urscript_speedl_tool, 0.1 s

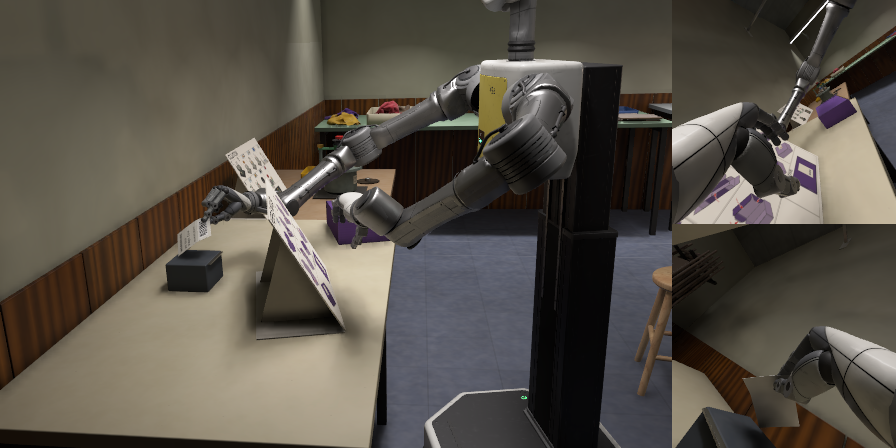R -354 436 1603, -60 46 -66, -31 -89 -34, 0, tips 17 44 133, 19 55 135, 7 48 68, -11 47 60. L 24 427 1433, -18 81 56, 25 59 -77, 60, tips 12 -13 134, 25 -88 135, 6 -89 135, -12 -89 131. Base. Camera 1385, -1 28 96, 100 3 0

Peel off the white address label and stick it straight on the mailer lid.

speedl(in_tool([-0.079, 0.020, -0.136, 0.00, 0.00, 0.00]), a=5) # right
rq_move(255) # right
set_thumb([0.000, 0.000, 0.000]) # right
set_index([0.000, 0.000, 0.000]) # right
set_middle([0.000, 0.000, 0.000]) # right
set_ring([0.000, 0.000, 0.000]) # right
speedl(in_tool([0.000, 0.000, 0.000, 0.00, 0.00, 0.00]), a=5) # left
rq_move(109) # left
set_thumb([0.000, 0.000, 0.000]) # left
set_index([0.000, 0.000, 0.000]) # left
set_middle([0.000, 0.000, 0.000]) # left
set_ring([0.000, 0.000, 0.000]) # left
set_base([0.000, 0.000, 0.00])
